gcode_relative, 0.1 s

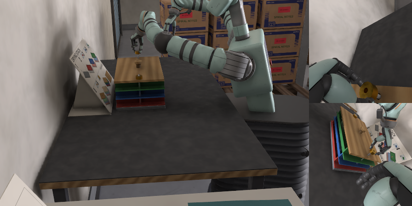R 516 -366 1048, 1 0 -100, 43 90 1, 45, tips 13 11 105, 17 68 105, 3 68 105. L 638 -125 1007, 0 0 -100, -90 43 0, 13, tips 13 -22 104, 13 -57 105, 6 -37 53. Base. Camera 47 1515 1444, 27 -88 -39, -96 -28 -3

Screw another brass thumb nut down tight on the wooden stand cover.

T1 G91 G1 X0.0 Y0.0 Z0.0 A0.0 B0.0 C0.0 S45.0
T2 G91 G1 X0.3 Y0.0 Z-1.2 A0.0 B0.0 C0.0 S0.0
